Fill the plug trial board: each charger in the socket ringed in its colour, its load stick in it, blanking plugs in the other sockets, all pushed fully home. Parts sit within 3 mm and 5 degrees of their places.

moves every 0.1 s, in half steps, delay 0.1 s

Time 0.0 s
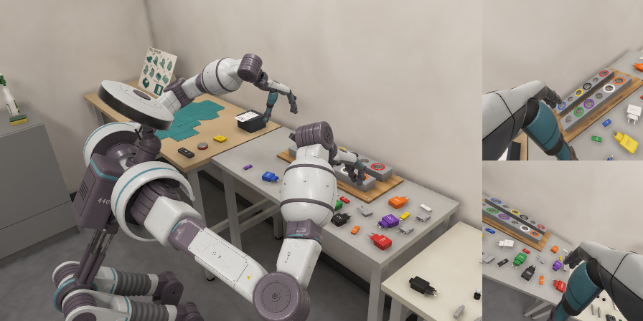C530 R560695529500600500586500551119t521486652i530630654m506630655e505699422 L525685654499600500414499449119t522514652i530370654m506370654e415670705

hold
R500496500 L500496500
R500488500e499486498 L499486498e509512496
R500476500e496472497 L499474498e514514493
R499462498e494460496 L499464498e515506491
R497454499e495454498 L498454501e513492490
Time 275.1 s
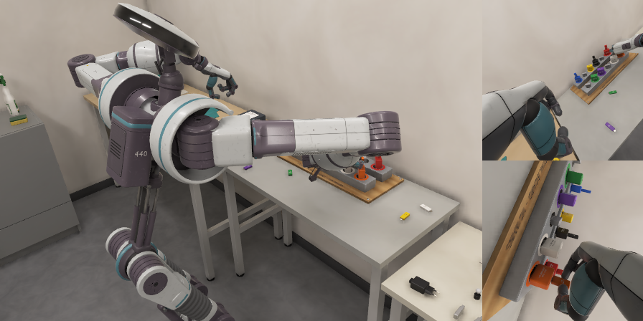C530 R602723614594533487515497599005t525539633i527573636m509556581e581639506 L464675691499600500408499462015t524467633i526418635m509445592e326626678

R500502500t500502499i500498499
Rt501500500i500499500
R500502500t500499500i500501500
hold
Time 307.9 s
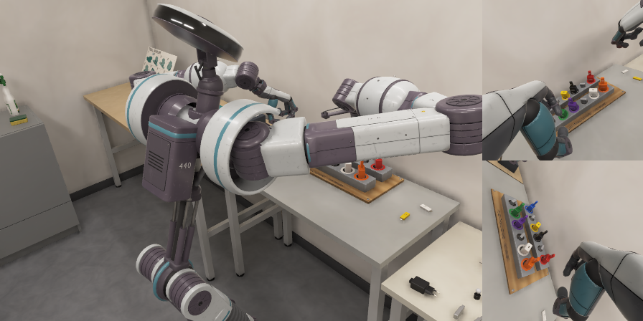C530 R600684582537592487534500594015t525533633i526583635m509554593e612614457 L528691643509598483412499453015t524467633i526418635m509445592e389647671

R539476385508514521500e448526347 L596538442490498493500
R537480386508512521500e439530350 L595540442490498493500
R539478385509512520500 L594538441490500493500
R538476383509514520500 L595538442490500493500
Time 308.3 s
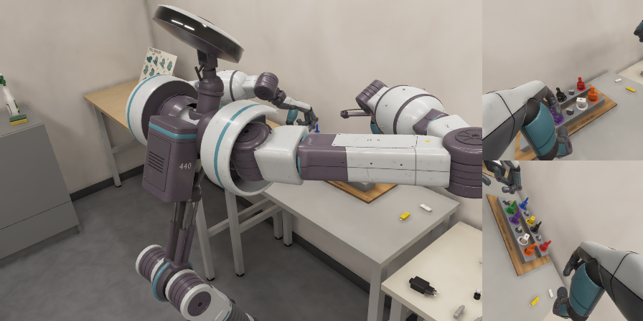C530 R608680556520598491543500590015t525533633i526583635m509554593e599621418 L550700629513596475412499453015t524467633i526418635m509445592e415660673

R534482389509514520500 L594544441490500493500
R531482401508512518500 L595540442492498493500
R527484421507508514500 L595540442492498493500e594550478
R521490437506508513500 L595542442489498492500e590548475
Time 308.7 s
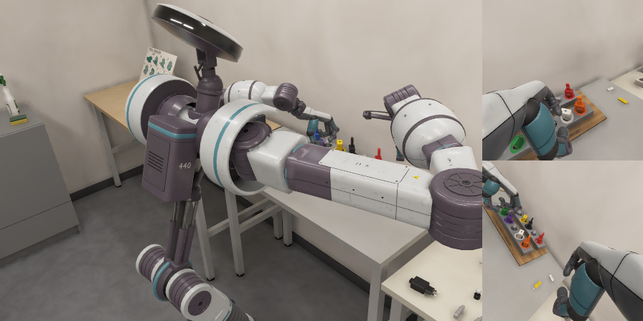C530 R613676537508600496550500587015t525533633i526583635m509554593e586627401 L567707618516594469412499453015t524467633i526418635m509445592e430669671

R515492457 L595542444489500492500e587548468
R510496473503504505500 L595542442490500493500e584550463
R506498489 L595540442492498493500e582546457
R502502495 L593546443490498493500e580548454
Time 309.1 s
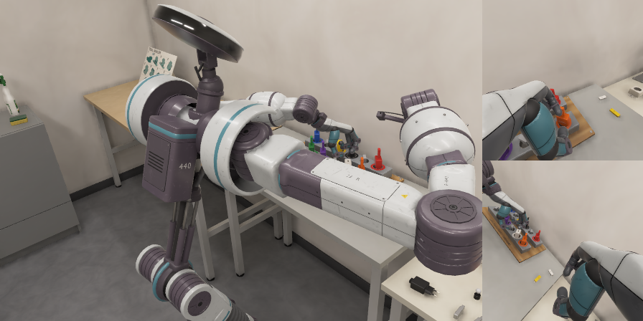C530 R616674527502600499553500585015t525533633i526583635m509554593e578631393 L587715606519591462412499453015t524467633i526418635m509445592e449678665

L594544445489498492500e576546451
L593546443489498492500e575546447
L593546443491498491500e573542444
L593546443492498493500
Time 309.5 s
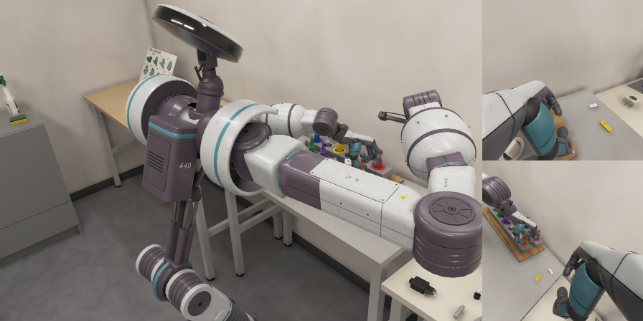C530 R617675527501600499553500585015t525533633i526583635m509554593e578631392 L606724594523587456412499452015t524467633i526418635m509445592e465687655

L592550446492498493500
L591552444489498492500
L590554447489498492500e566532429
L588556448492498493500e566524429
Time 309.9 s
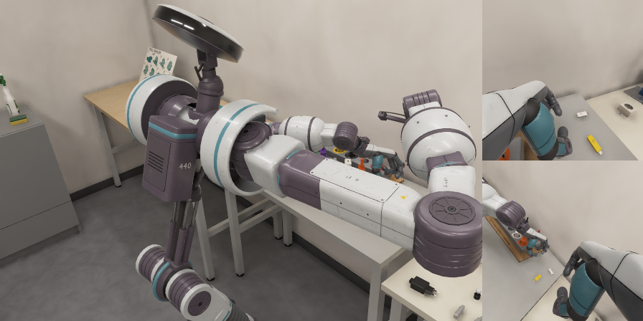C530 R617675526501600499553501584015t525533633i526583635m509554593e578631392 L624733582527583450412499452015t524467633i526418635m509445592e480694642

L582554453492498493500
L571556458493498494500
L554552470495498494500
L539546480
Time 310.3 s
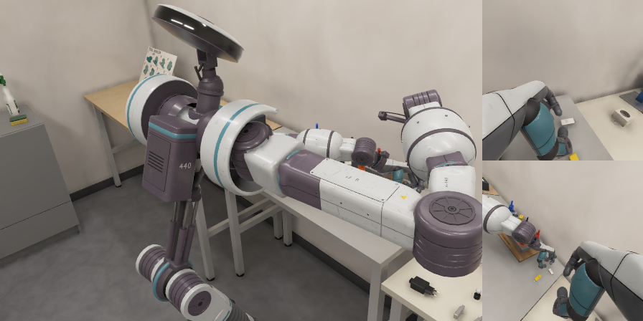C530 R617675526501600499553501584015t525533633i526583635m509554593e578631392 L643745571530578445412499452015t524467633i526418635m509445593e495699625

L522538490498498496500
L510524498
hold
L501504502
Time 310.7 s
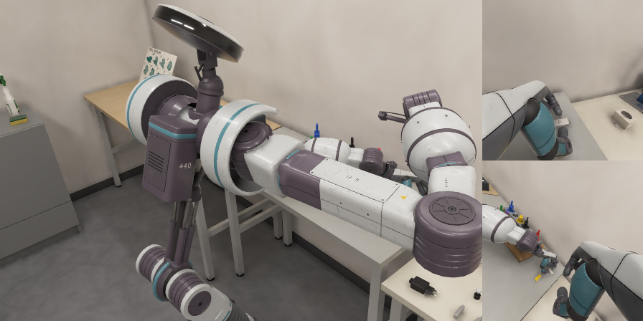C530 R617675526501600499553500585015t525533633i526583635m509554593e578631392 L647752568531577444413500451015t524467633i526418635m509445592e497701620

L501500502
hold
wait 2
L506502504500502500500
L511506506e512486501
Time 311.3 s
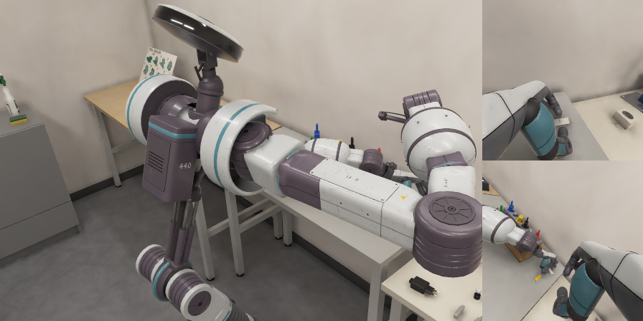C530 R617675527501600499553500585015t525533633i526583635m509554593e578631392 L647752569532577444413500451015t524467633i526418635m509445592e497701620

L511516506500502500500
L508524503
L503526501
L503516501
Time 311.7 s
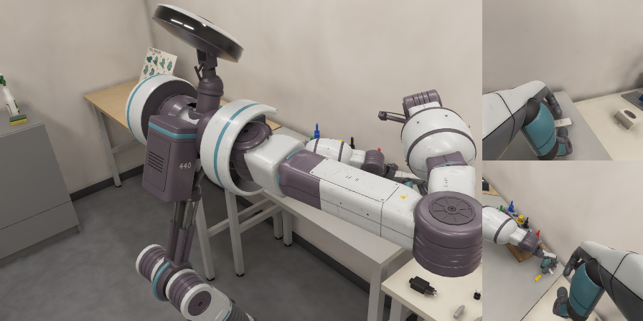C530 R617675527501600499553500584015t525533633i526583635m509554593e578631392 L649755570531577444412500452015t524467633i526418635m509445592e499700619

L501508502
hold
hold
Lt499500500
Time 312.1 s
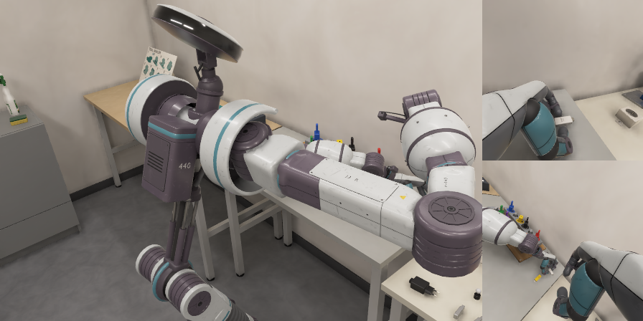C530 R617675526501600499553500585015t525533633i526583635m509554593e578631392 L649757570531577444412500452015t525467633i526418635m509445592e499700618

Lt498500500
Lt499497500i500503500
Lt499495500i500505500
hold
Li501505500
Li501505500
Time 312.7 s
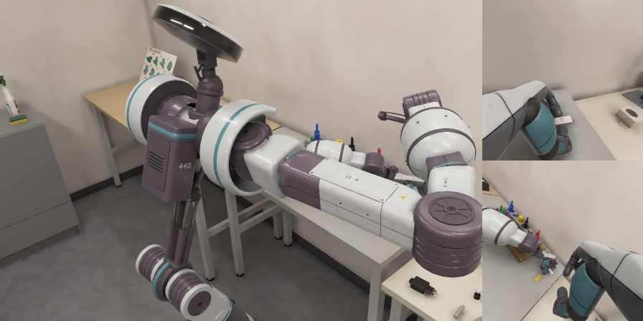C530 R617675526501600499553500585015t525533633i526583635m509554593e578631392 L649757570531577444412500452009t525463633i526422635m509445592e499701618

hold
Lt498498500i500505500
Lt499501500i500501500
Lt499498499i500503498m500500498
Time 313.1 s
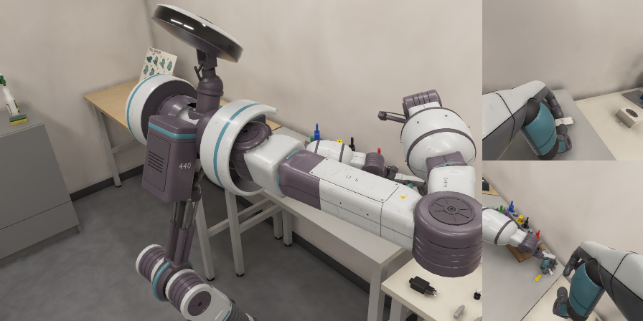C530 R617675526501600499553500585015t525533633i526583635m509554593e578631392 L649757570531577444412500452006t525462633i527427636m509445592e499701618

Lt500495498i501504497m500501496
Li501505497
Lt500493498i501506498m500500496
Lm500500496
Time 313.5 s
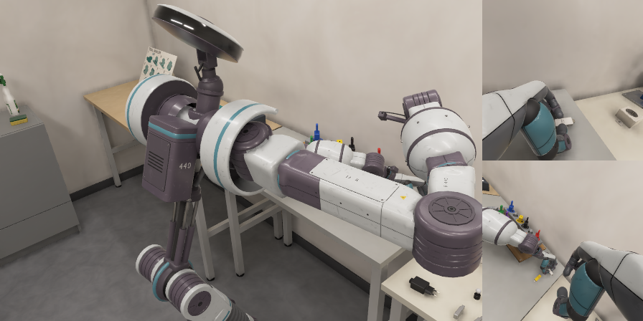C530 R617675526501600499553500585015t525533633i526583635m509554593e578631392 L649757570531577444412500452004t525461632i527427635m509446589e499701618

Lm500500496
Li501507497m500500496
Lm500500496
L500498500
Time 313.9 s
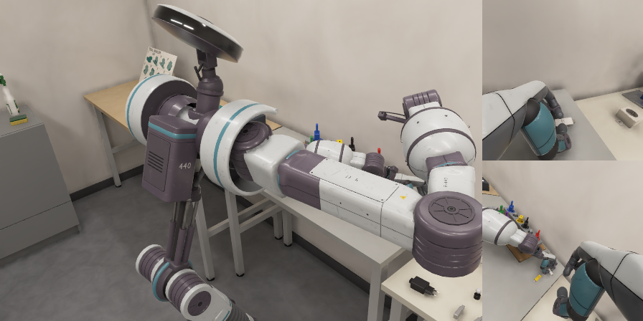C530 R617675526501600499553500585015t525533633i526583635m509554593e578631392 L649757570531577444412500452004t525461632i527427635m509446584e499701618

L498490501500502500500m500500496
L497476504503504501500t500495499i501505498m500499497
L493458508506510504500t500497499i501503498
L482436517514522507500t500498500i500503499m500499500e510434555
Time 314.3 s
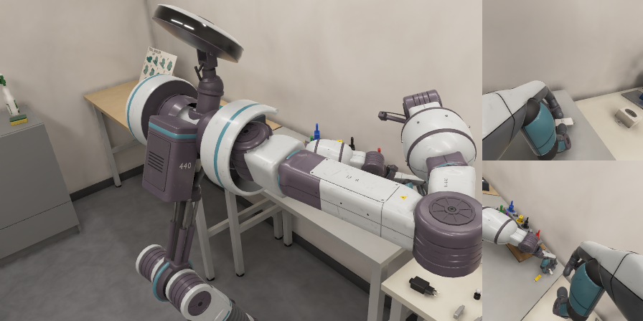C530 R617675527501600499553500585015t525533633i526583635m509554593e578631392 L649755570530577444412501453004t525461633i527427635m509445580e499700620

L472420529524534509500t500497499
L462418542532544512500i500504498
L455428541535550513500t501495498i501505497
L454436544537554509500m500500499
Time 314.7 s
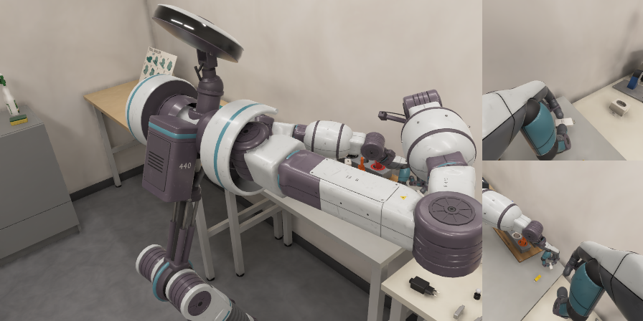C530 R617675527501600499553500585015t525533633i526583635m509554593e578631392 L642740577513588454403502476005t524461633i527427635m509445580e501680635

L453440542537554505500t501494498i501506497
L453446542538554500500t501493498
L453452542537552498500e489436538
L451456543538552496500i502507497
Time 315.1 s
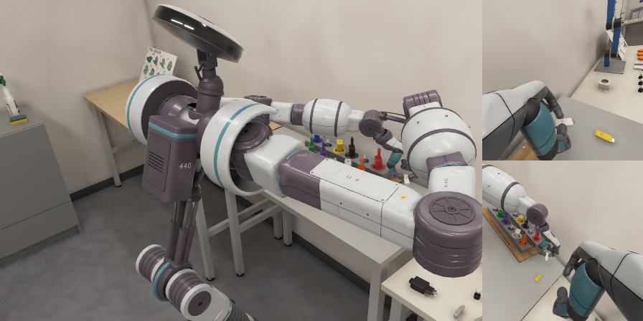C530 R617675526501600499553500585015t525533633i526583635m509554593e578631392 L633730585500597474400502508004t525461633i527427635m509445579e500670641

L450456543536552492500
L449460542534552488500
L448462544533552485500
L448464544531552481500e451470545
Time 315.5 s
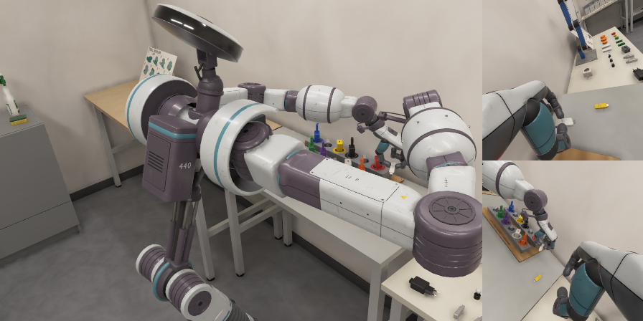C530 R617675526501600499553500585015t525533633i526583635m509554593e578631392 L622721595503600502412502547004t525460633i528427636m509445579e493658652

L446468545530552479500e442476547
L446470545527552477500e435484546
L446472545523552474500e427494543
L445476548520552473500
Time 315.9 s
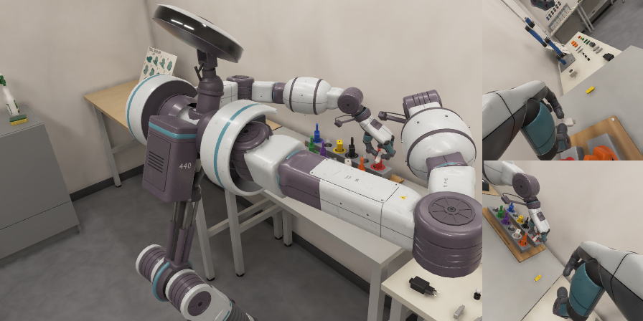C530 R617675526501600499553500585015t525533633i526583635m509554593e578631392 L613714605523596517434502575004t525460633i528427636m509445579e480655661

L445480548519552469500
L446486550516552468500
L446490550513554465500
L447498551508554465500
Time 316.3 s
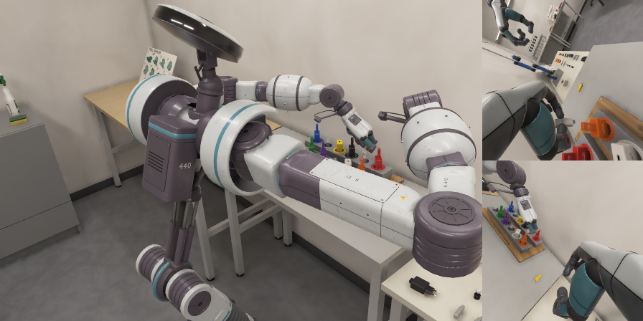C530 R617675526501600499553500585015t525533633i526583635m509554593e578631392 L604709613547587517461503592004t525460633i528427636m509445579e466658666

L449512551504552465500
L455528550503546468500
L460544543500540471500e448566487
L472554531499530478500e468554484
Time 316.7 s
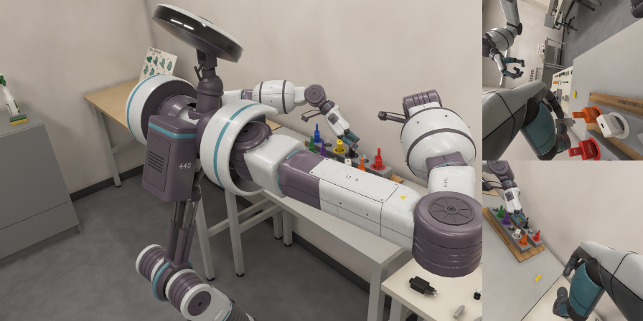C530 R617675527501600499553500585015t525533633i526583635m509554593e578631392 L594711623571570498500503600004t525460633i528427636m509445579e448673667

L484556518499518487500e484544485
L494546507500508496500e495530489
L499530503t502496499i500505498e499516494
Le501504497
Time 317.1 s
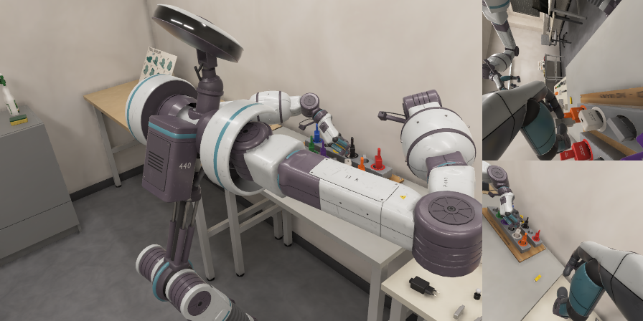C530 R617675527501600499553500584015t525533633i526583635m509554593e578631392 L591720626576564489512504599004t525460633i528427636m509445579e446679665

Lt501497499i500504498m500500501
hold
Lm500500502
hold
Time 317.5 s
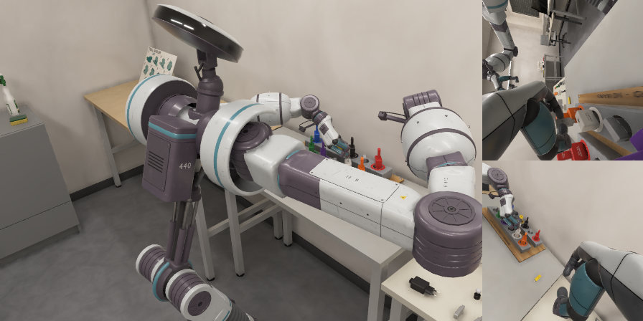C530 R617675526501600499553500585015t525533633i526583635m509554593e578631392 L591721626576565489512503599005t526461633i527427636m509445579e446680664

hold
hold
L498506501
L496510502
L498514501
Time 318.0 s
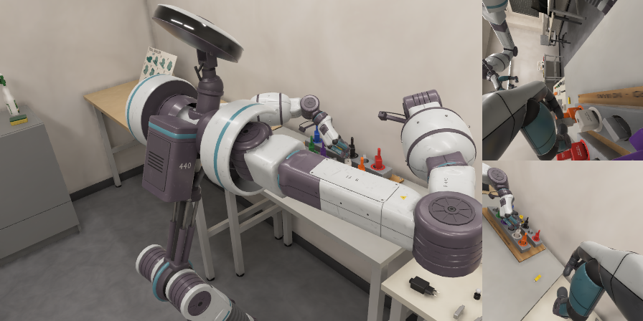C530 R617675526501600499553500585015t525533633i526583635m509554593e578631392 L591722626575565489512503599005t526461633i527427636m509445581e446680664

L500512500
L500512500
L500510500
L500508500
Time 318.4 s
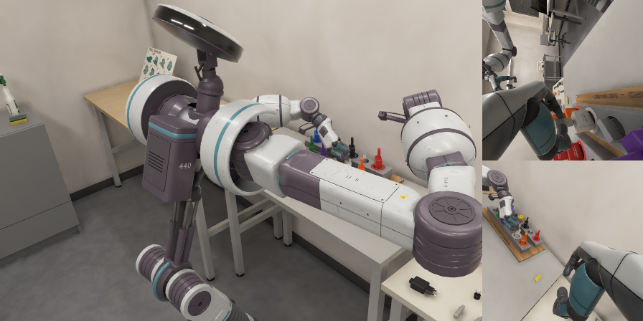C530 R617675526501600499553500585015t525533633i526583635m509554593e578631392 L591725626576565489512503599005t526461633i527427636m509445581e445681664

L500504500
hold
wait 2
L500502500t500498499i500502499
Lt501500500i500501500
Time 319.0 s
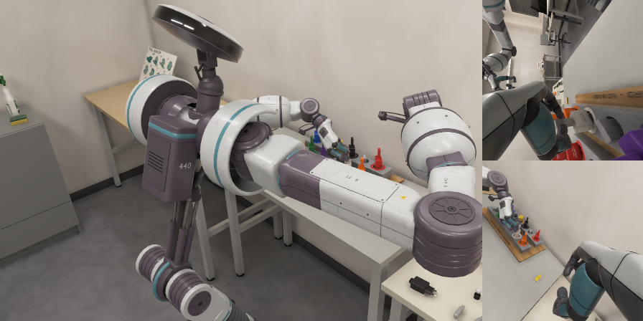C530 R617675526501600499553500585015t525533633i526583635m509554593e578631392 L591725626576565489512503599005t526461633i527427636m509445581e446682664

L500502500t500501500i500499500
Lt500501500
Lt500501500i500499500
L500500500t500502500i500499500
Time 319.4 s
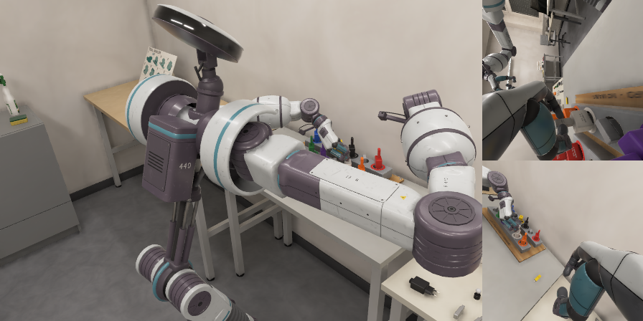C530 R617675526501600499553500585015t525533633i526583635m509554593e578631392 L591725626576565489512503599007t525462633i527426636m509445581e446682664

L500488500t500505500i499494500m500500501
L502474504502500499500t500506500i499490499m500501506e500482509
L505458515504500498500t499504500i499492499m500500507e503472512
L508456527506500499500t499500500i499496499m500500507
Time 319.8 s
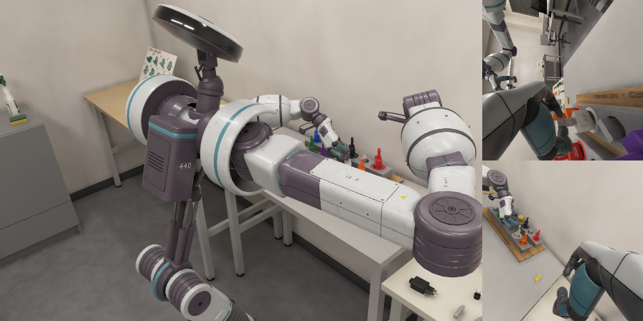C530 R617675527501600499553500585015t525533633i526583635m509554593e578631392 L591723626576565489512503599013t525466633i526421636m509445582e445680664

L508474532m500500506
L508502527504500498500i500501500m500501505
L505520515502500499500
L503520505
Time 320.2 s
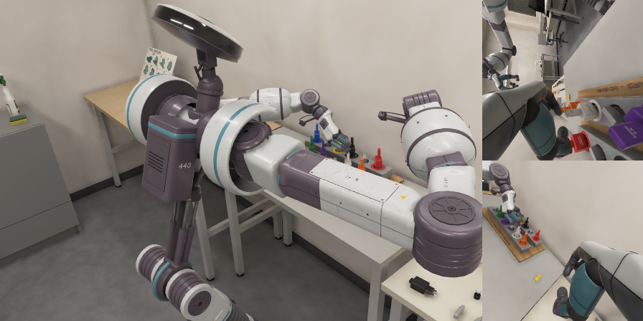C530 R617675526501600499553500585015t525533633i526583635m509554593e578631392 L592719632576564491512500599015t524466633i526417635m509446592e447678665

L500520500
L499524498i500499501
hold
hold
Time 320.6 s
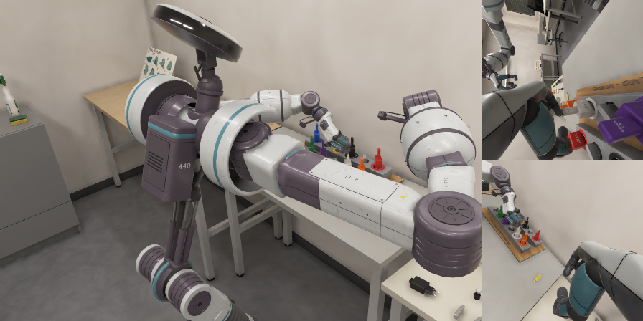C530 R616675526501600499553500584015t525533633i526583635m509554593e578631392 L592720632577564491512500599014t524466633i526419633m509446592e447678665

Li500497503
Li499497503
hold
Li499497504
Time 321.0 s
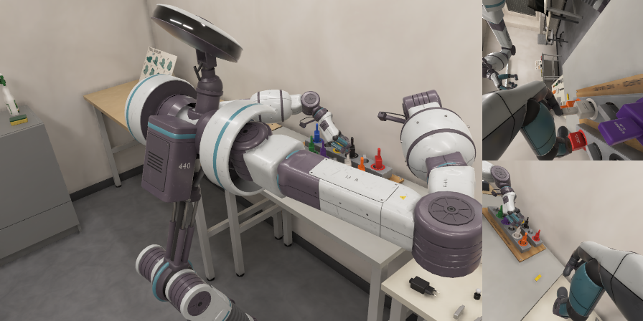C530 R616675526501600499553500585015t525533633i526583635m509554593e578631392 L592720632576564491511500599014t524466633i526418634m509446593e447678665

hold
Li499496504
L500522500
L502516499
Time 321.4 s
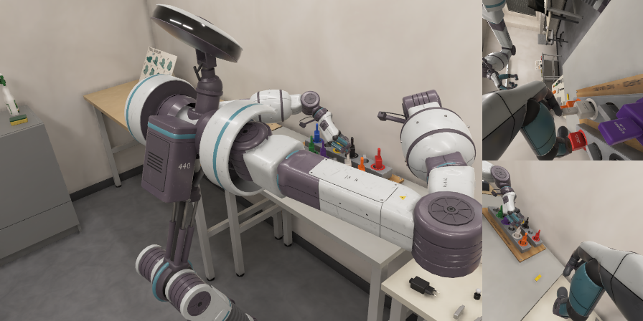C530 R616675526501600499553500585015t525533633i526583635m509554593e578631392 L592720633576564491511500599014t524466633i526418635m509446593e447678665

L501504497
L507484488503498505500e509476509
L516458473504492514500
L532444445503482525500i500499500
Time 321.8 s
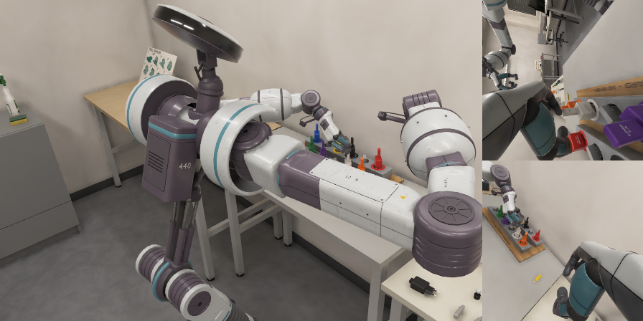C530 R617675527501600499553501585015t525533633i526583635m509554593e578631392 L593718631574566492510500599015t524466633i525415638m509446593e447677665

L542460416502474537500i501502498
L552488398500468547500e608430489
L558510393497466550500e625434475
L561524399493466552500i500501499e629450459
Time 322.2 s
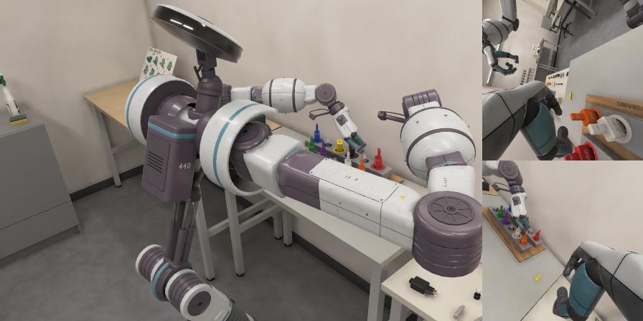C530 R616674526501600499554500584015t525533633i526583635m509554593e578631392 L601712615555584505492500600015t524466633i526416636m509446593e462664666

L556538399489466552500e627472445
L554542402487466548500e620486435
L554544404484468547500e613498425
L553548407483468543500e605510418
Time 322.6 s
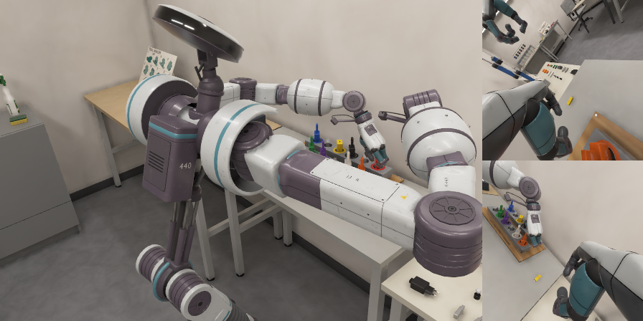C530 R617675527501600499553500585015t525533633i526583635m509554593e578631392 L612722593516598506466500594014t525466633i526417635m509446593e493657652

L554554408480468542500e595522411
L551560412480470538500e585532407
L547568416478472537500e574544403
L542574425480474532500e561550405
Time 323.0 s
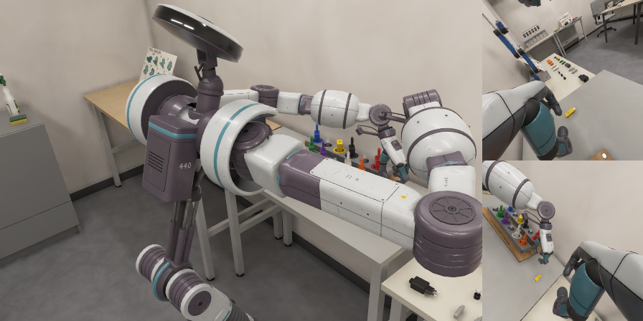C530 R617675526501600499553501584015t525533633i526583635m509554593e578631392 L620732577491599494449500586014t525466633i526417635m509446593e508660638

L537574438481476526500e549550411
L527572454486482518500e533544425
L515566471491490509500e520538444
L508550485495494504500
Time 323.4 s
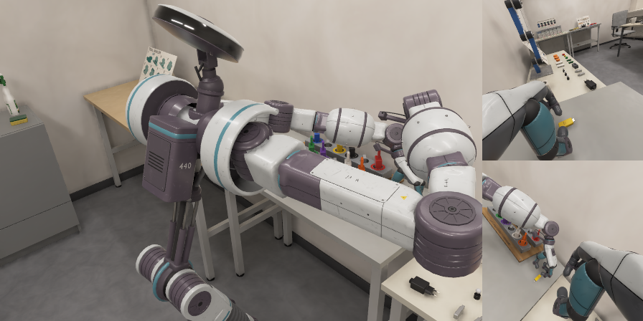C530 R617675526501600499553500584015t525533633i526583635m509554593e578631392 L627746564475595480437500578014t525466633i526417635m509446593e519670619

L504536494
L502520499
hold
hold
